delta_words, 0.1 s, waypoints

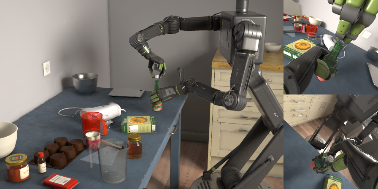R 78 526 2057, 1 100 0, 100 -1 -5, 20, tips 16 27 125, 23 62 125, 6 62 125, -10 43 56, -22 42 51. L 64 650 2065, -54 54 65, 80 7 60, 32, tips 19 -19 124, 24 -62 125, 4 -68 126, -12 -72 122, -27 -67 109. Camera 753, 0 29 96, 100 1 0

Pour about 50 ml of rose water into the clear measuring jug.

R near 1 close 15t502515496i499491497m500492497r500499500l500500500 L up 2 tipaway 0 close 14t503455483i496523491m500513496r500506499l502503499
